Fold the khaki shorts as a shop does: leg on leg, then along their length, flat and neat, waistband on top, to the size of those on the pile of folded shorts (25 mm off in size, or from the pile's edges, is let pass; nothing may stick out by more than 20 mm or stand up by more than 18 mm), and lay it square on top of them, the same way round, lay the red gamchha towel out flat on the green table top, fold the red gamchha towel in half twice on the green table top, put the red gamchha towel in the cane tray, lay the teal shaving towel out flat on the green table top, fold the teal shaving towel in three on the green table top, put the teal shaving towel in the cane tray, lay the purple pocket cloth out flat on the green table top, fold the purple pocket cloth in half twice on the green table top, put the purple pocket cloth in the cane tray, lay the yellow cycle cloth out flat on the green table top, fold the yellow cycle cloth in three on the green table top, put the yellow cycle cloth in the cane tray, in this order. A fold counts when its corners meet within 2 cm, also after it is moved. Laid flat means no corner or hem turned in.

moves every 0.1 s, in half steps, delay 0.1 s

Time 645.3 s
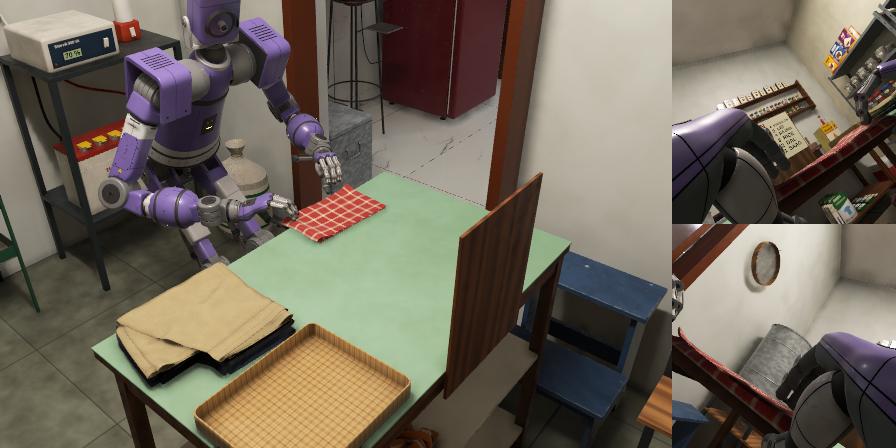C533 R460741632582557491557418494032t515523624i521570625m504569625r488570621e337730656 L487740679520557420486582556049t515485625i521421625m504421625r487421621e446724797

Rt500504500i500496500m500496500r500496500
Rt500504500i500496500m500496500r500496500
Rt500504500i500496500m500495500r500496500
Rt500505500i500496500r500496500
Rt499505500i500496500m500495500r500495500
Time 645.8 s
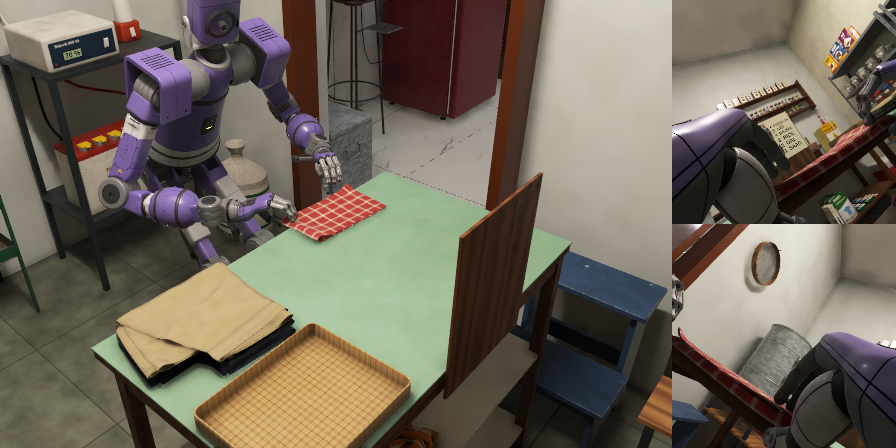C533 R460741632582557491557418494020t516529624i521564625m504563625r488565621e337730656 L487740679520557420486582556049t515485625i521421625m504421625r487421621e446724798

Rt499504500i500496500m500495500r500495500
Rt500505500i500496500m500495500r500495500
Rt500505500i500496500m500495500r500495500
Rt500505500i500496500m500495500r500494500
Rt500505500i500496500m500495500r500494499
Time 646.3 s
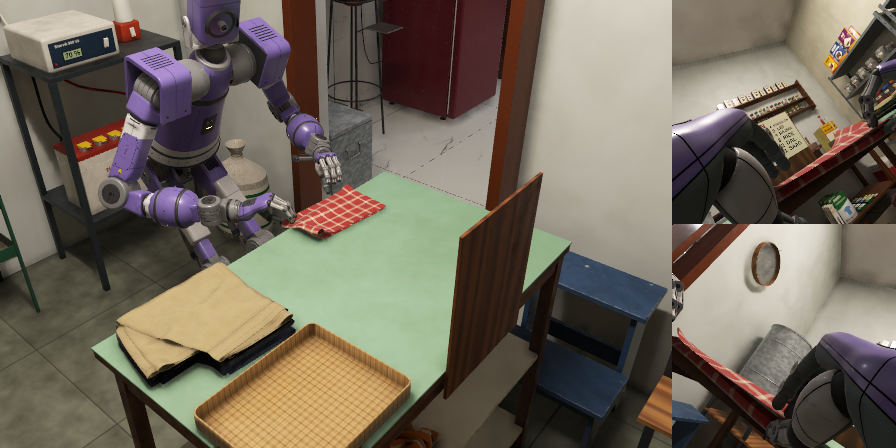C533 R460740632582557491557418494007t515535625i521558625m504557626r488560622e337730656 L487740679520557420486582556049t515485625i521421625m504421625r487421621e446724798

Rt500505499i500496500m500494499r500493499
Rt500506500i500495500m500494499r500498499
Rt500506500i500495500m500493499
R500504498t500507500i500494500m500494499
R500504498i500493499m500494499
